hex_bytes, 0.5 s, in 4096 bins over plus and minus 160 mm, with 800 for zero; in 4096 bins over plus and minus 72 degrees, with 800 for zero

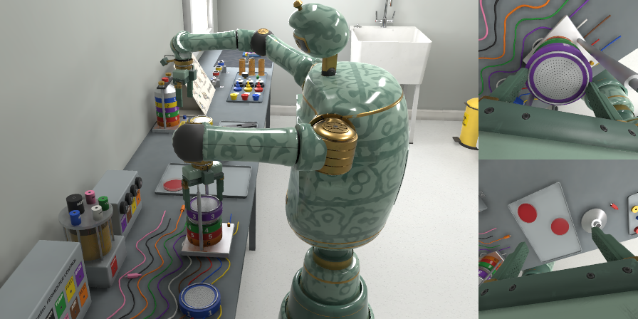R -211 613 1733, -2 100 -1, 24 1 97, 105. L -114 767 1248, 0 100 -3, 87 1 49, 97. Base. Camera 920, 0 45 89, 100 1 0

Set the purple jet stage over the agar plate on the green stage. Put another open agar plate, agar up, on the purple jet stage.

8008008008008008000B88167F38C580080080032B800800800
